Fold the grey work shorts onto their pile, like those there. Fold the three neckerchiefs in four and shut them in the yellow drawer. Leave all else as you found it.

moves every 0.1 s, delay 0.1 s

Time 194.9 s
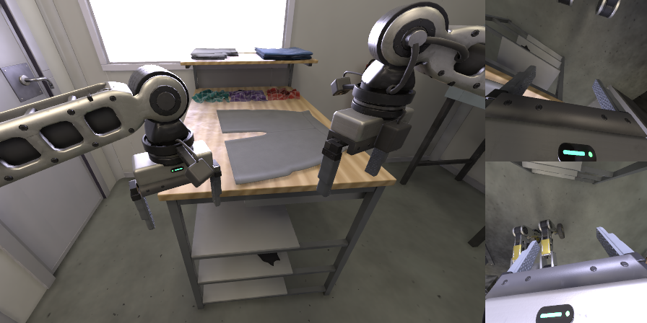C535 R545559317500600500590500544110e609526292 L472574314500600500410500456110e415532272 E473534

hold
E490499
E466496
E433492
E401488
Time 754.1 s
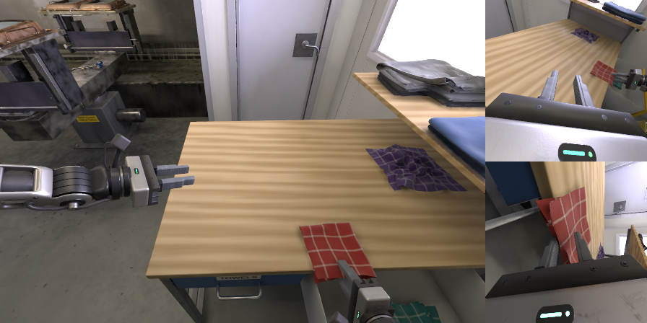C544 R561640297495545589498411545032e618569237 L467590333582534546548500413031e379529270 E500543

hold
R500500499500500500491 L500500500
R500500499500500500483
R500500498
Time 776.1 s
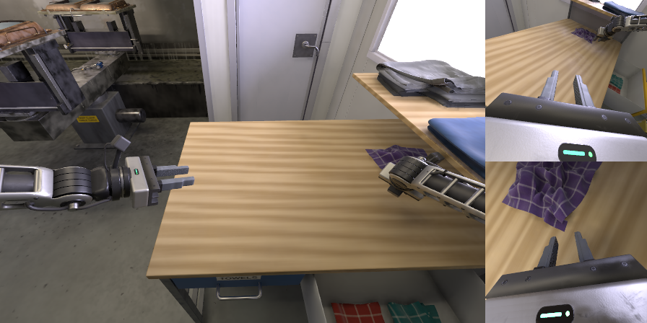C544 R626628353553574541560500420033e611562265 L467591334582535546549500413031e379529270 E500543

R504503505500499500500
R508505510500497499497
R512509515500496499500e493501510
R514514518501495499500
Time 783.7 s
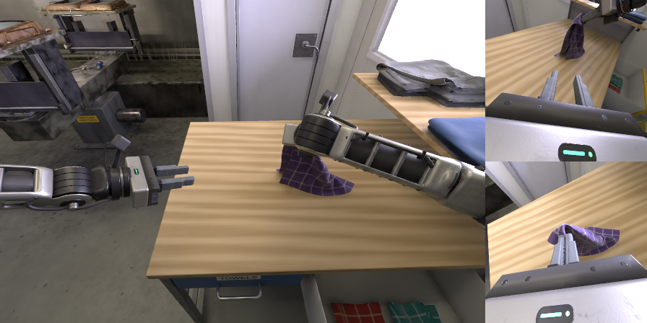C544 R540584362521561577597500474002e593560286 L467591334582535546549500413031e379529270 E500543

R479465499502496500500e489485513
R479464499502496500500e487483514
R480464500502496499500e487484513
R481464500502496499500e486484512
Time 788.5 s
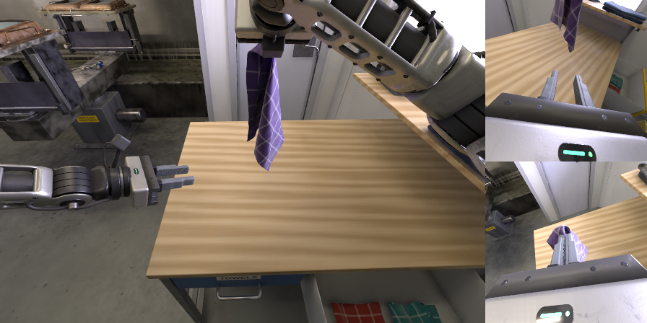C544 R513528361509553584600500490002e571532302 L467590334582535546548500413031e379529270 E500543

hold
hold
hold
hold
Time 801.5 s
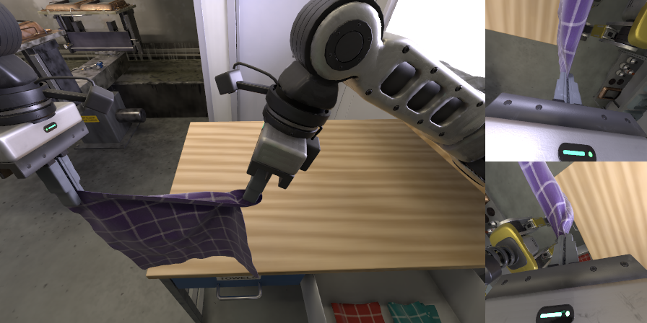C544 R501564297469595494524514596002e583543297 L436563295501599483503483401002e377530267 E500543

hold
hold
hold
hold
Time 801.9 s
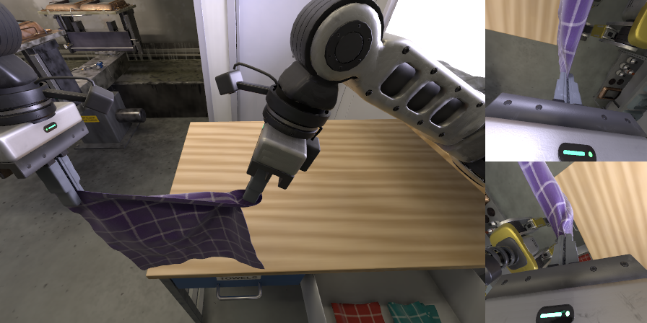C544 R501564297469595494524514596002e583543297 L436563295501599483503483401002e377530267 E500543

R501503496 L499500497499500500500
R500507492 L499500493
R499513488499500499500 L499502488498500501500
R498518485498500499500 L499504486497500501500
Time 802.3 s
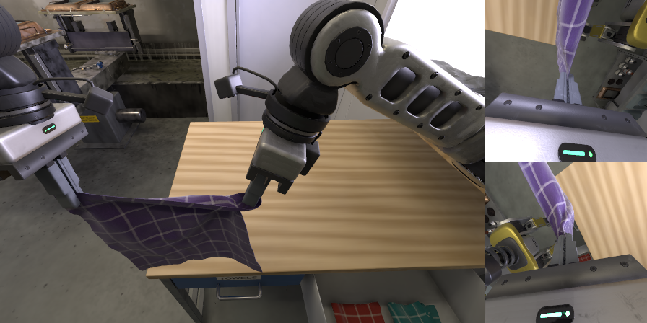C544 R501565295470595494524514596002e583544297 L437563293502598482503482402002e377530267 E500543

R498522485 L499508486497500500500
R498525487498500499500 L500511487497500500500
R499528491 L500514491497500500500
R500529496 L499517496
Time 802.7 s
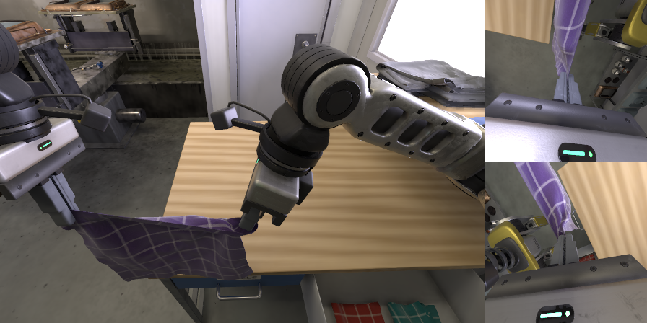C543 R499574289470595492524516596002e583549296 L437566288501598478503478402002e376531264 E500543

R501529500 L499522500499500500500
R501528503 L499525503
R501523509500501499500 L499522510501500501500
R501518516 L498517517502500501500
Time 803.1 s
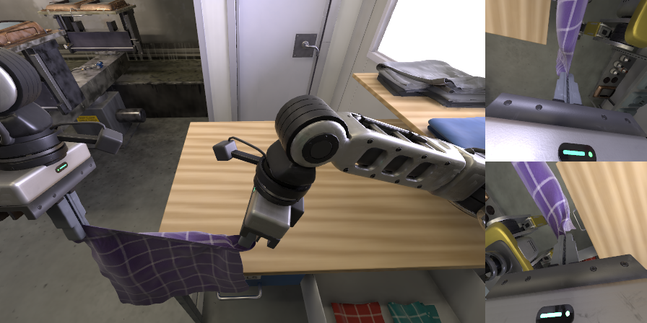C543 R499585289470595491524517596002e584556293 L437575287502597476503476403002e375534263 E500543

R501514523500502499500 L498514524503500500500
R500513528500502499500 L498512529503500500500
R500512531500502499500 L498511533503500501500
R500511531500502499500 L498511534503500501500
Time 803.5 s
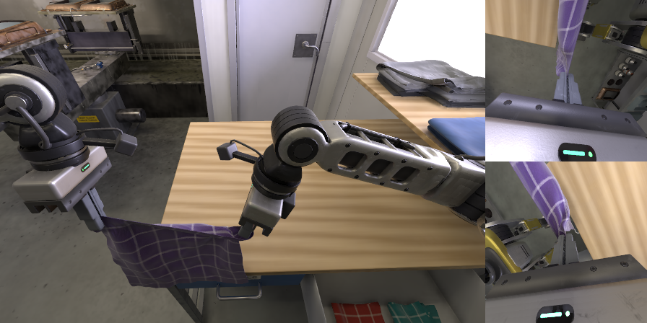C543 R499592298470595491526517595002e584558292 L437582296501598479503479402002e377536267 E500543

R500511530501502499500 L498512532503500500500
R500513527501502499500 L498513530503500500500e508502512
R500514525502502499500 L498514529
R501514525502502499500 L498514528502500501500
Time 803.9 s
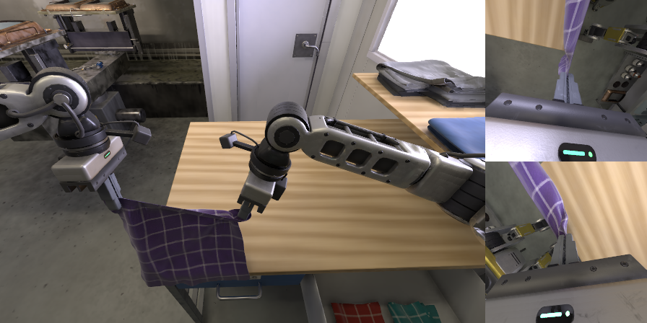C544 R499596310470595492529517594002e582558293 L436587310501598483503483402002e381538273 E500543

R501515525502502499500 L498514527502500500500
R500515524502502499500 L498515526502500500500
R500515523502502499500 L498515526502500500500
R501515524502502499500 L498515527502500501500
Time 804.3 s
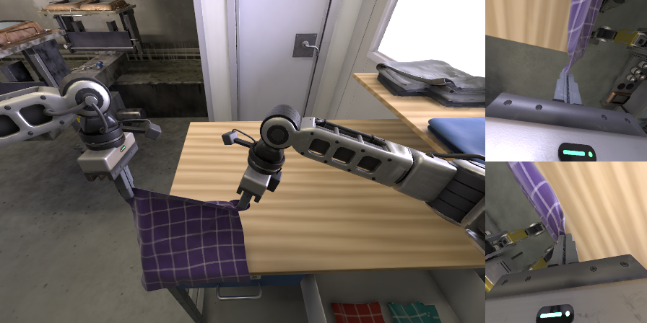C544 R498602320471595495531514594002e580560294 L436593321501599485503485401002e385540278 E500543

R501515524502502499500 L498515527502500501500
R500515524502502499500 L498515527502500500500
R500515525502503499500 L498514527503500500500
R500514525503503499500 L497513528503500501500
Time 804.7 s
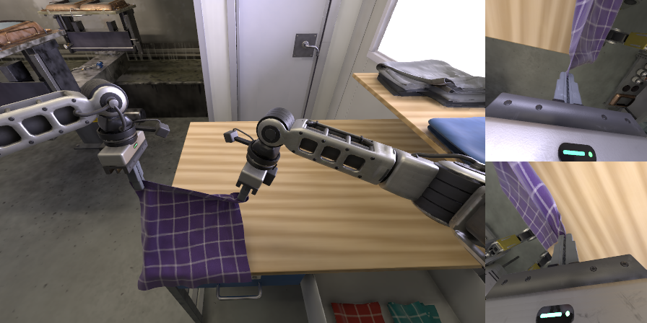C544 R498608330471596498534512593002e576561295 L436599332501599487503487401002e390543283 E500543

R501514526503503499500 L498513528504500501500
R501514526503503500500 L498513528504500500500
R501513527504503499500 L498513528504500500500
R500513527504503499500 L498513529504500501500
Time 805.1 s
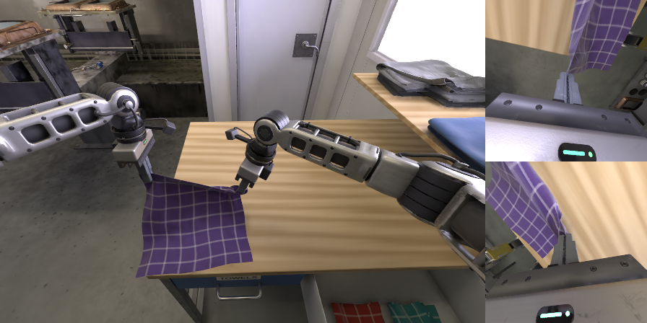C544 R498614341471596503538509592002e572562296 L435604343501600491503491400002e396545288 E500543

R500513527504503499500 L498512528504500501500
R501513527504504499500 L498512528504500500500
R501511525504503499500 L497511526504500500500
R501509522503503499500 L498509523504500501500
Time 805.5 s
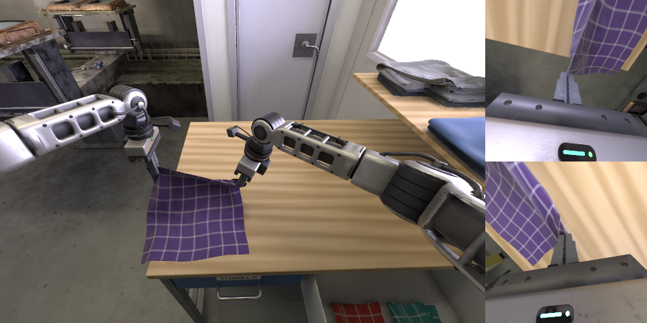C544 R498619352471595509542504591002e565562297 L435610355501600496503496400002e403547293 E500543

R501507517503502499500 L498507517
R501505512 L498505512
R501503507 L498503507501500500500
hold
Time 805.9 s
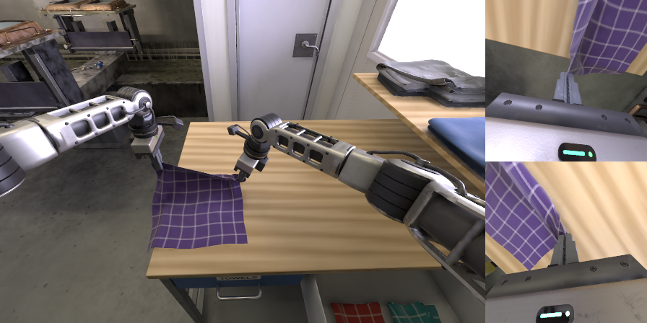C544 R497622360472595513544501590002e559562298 L435613363500600499503499400002e410548296 E500543

hold
hold
R504501501500501500500 L501500501
R506502502 L503501503
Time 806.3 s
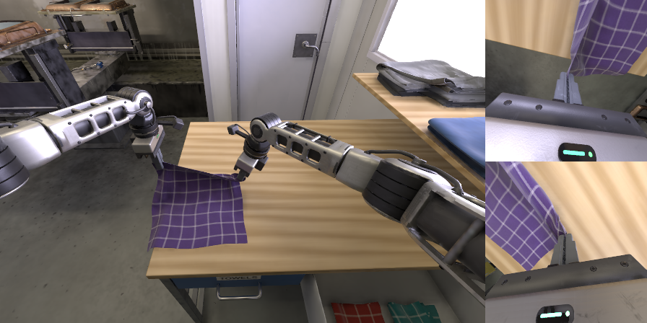C544 R497622360472595513544500590002e559562298 L435613363501600500502500400002e410548296 E500543

R508503503500502499500 L505502505
R510504504 L507503506
R511504505501502499500 L508504507
R511504505 L508504507
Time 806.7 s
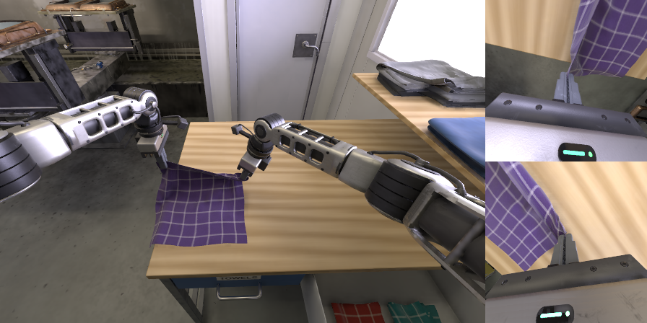C544 R500623361472595514546500589002e560562298 L438614365501600500502500400002e413548298 E500543

R509503503500502499500 L506503506
R507503502 L504502504
L502501502
R503501501
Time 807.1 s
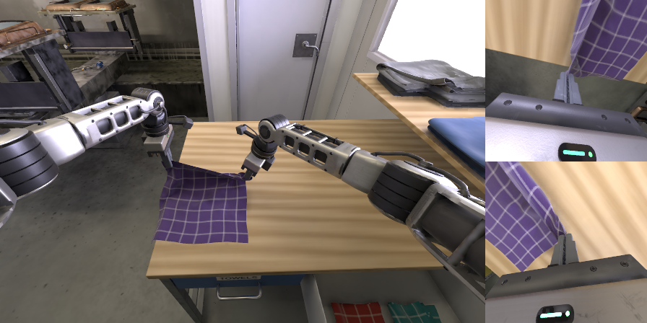C544 R503624362473595515548500588002e562563297 L441615367501600500502500400002e418549299 E500543

hold
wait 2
R501501497500500500500 L498501496501500500500
R500501493e509500498 L497501491502500500500
R499501489501500501500e513501498 L496502484504500501500
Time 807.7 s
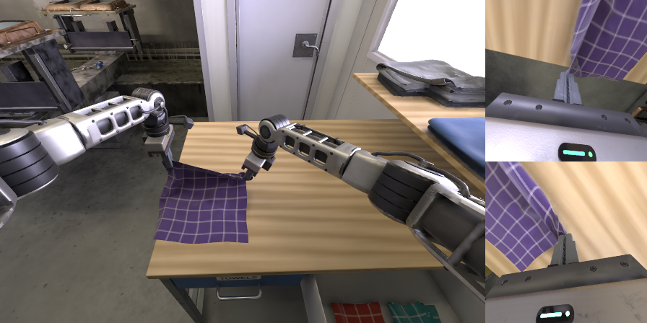C544 R503624362472595515548500588002e562563297 L441615367501600500502500400002e417549299 E500543

R497500485501499501500 L496503479505501501500
R496502481501499502500 L495506474505501500500
R496503479501499502500 L495507471505501500500
R496504478501499503500 L495508470506501500500
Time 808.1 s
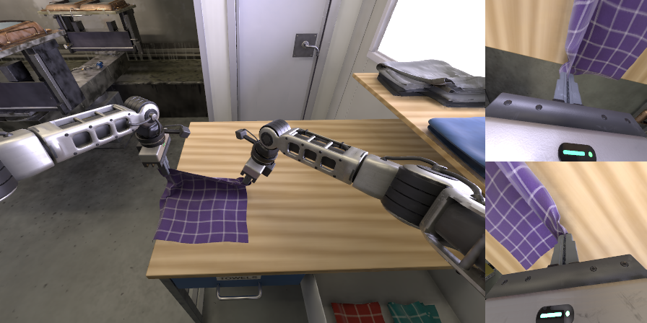C544 R502624356470594516547500588002e568564295 L439617359500600507501507400002e405550293 E500543

R496504479501499503500 L495508469506501500500
R495506479501499502500 L494510470506501500500
R495507479501499502500 L495512471505501500500
R496508479501499502500 L495513472505501500500
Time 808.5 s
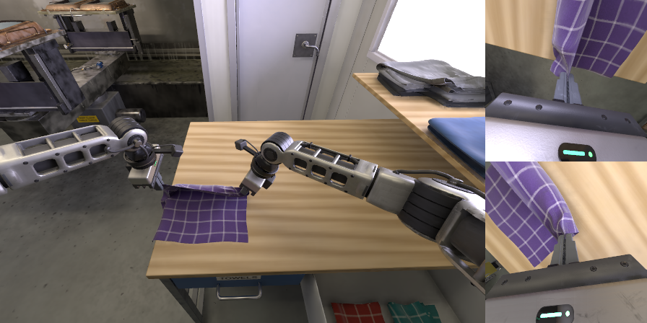C543 R500626347466592517545500589002e574568292 L437620346500599516500516401002e392551283 E500543

R497509480501498503500 L495513473506501501500
R497510481501498503500 L496516474506501501500
R496511482502499503500 L496518475506501501500
R496512483502499502500 L496519476506501500500
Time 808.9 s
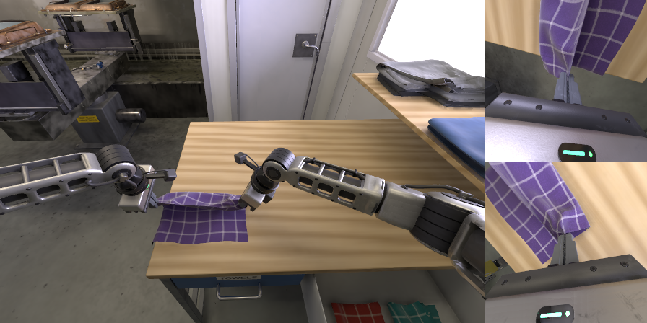C543 R498630338462591518543501590002e578572288 L435626335499597524498524403002e385552274 E500543

R496512484501499502500 L496519477505501500500e491503484
R497511486501499502500 L497519480504501500500e494503488
R498511488 L497518484504501500500e496504490
R499509491500499501500 L498514488503501500500
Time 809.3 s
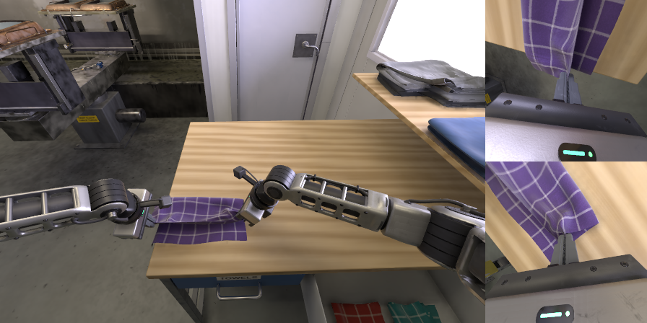C543 R496635332459589520542500591002e580575284 L433634325500595531497531405002e381554267 E500543

R499506494 L498510492
L499505496501500501500
hold
L500500500500500500500
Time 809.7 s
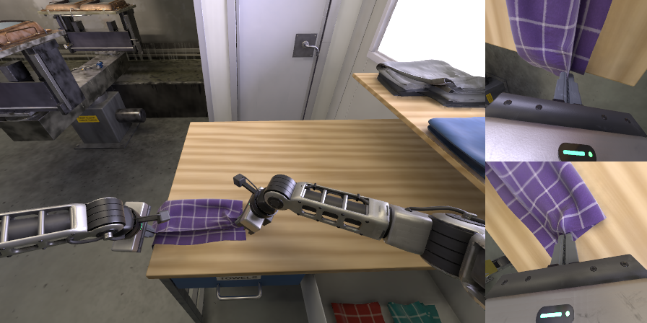C544 R496638329458588519542500591002e581577282 L433639321499594534496534406002e380555264 E500543

hold
hold
hold
hold
R500502499 L500500498
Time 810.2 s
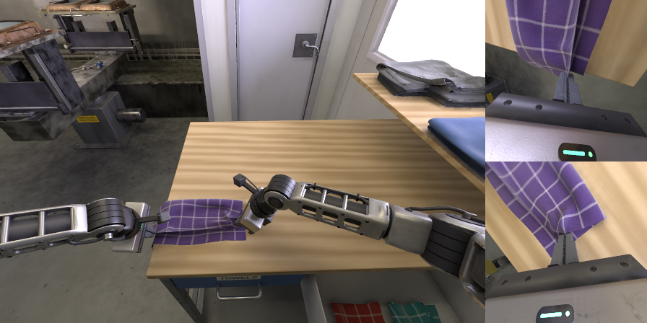C544 R496637329458588519542500591002e581577283 L433639321500594534496534406002e380556264 E500543

R500504498500499500500 L500501496
R500505497 L500501494
R499504497500499500500 L501501494
R500503498
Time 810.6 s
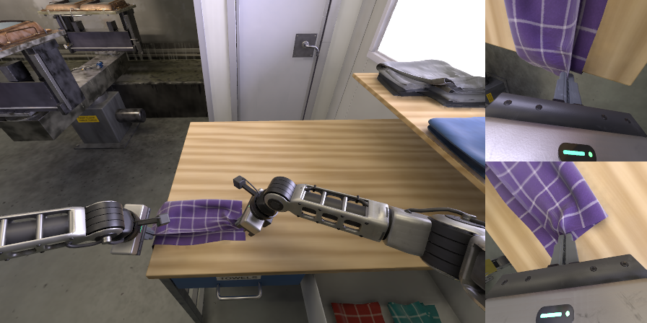C544 R495639328457588519541500591002e581577282 L433639320500594534496534406002e380556264 E500543

hold
L500500500
hold
R500502499500500500510
R500502498500500500507
R500502497500500500513 L500500499
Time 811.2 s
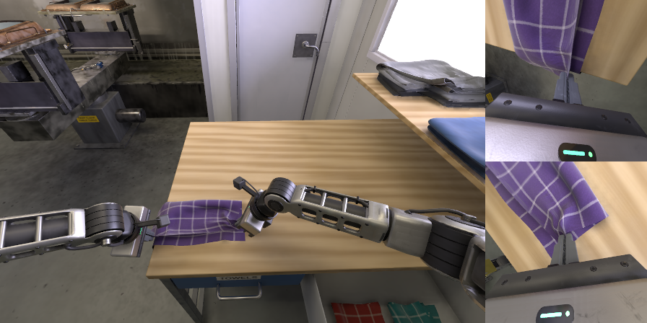C543 R495639328457588519540500591002e581578282 L433639319499594534496534406002e379556264 E500543

R500503497
R500503497500500499521 L499500499
R500502497 L499500499
R499501497499499500508
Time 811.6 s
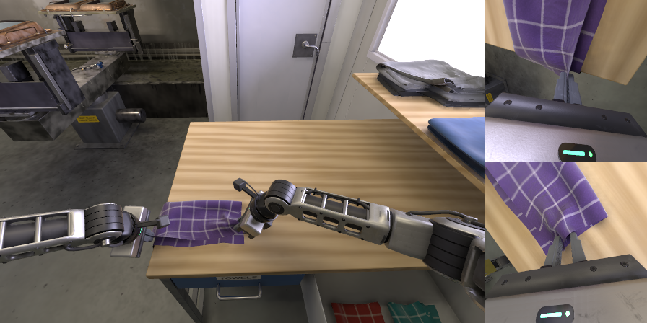C543 R495639327457588520541500591023e581578281 L433639319499594534496534406002e379556263 E500543

R499502497 L500500499
R500501498500500500508 L500500499
R500501497 L500501499
R499502497500500499508 L500500499
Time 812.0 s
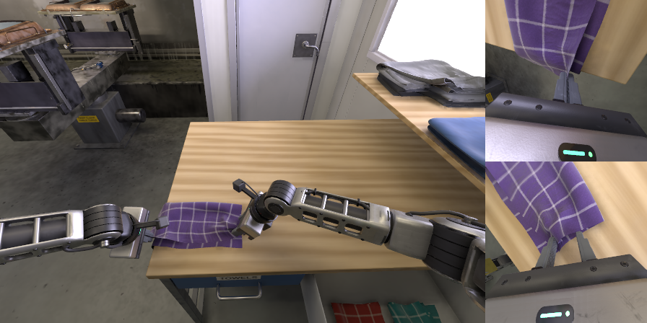C543 R495639326457588519540500592039e581578281 L433639318499594534496534406002e379555263 E500543

R499502497 L500500499
R499502497500500500508 L500500499
R500502497
R500502497 L500500499
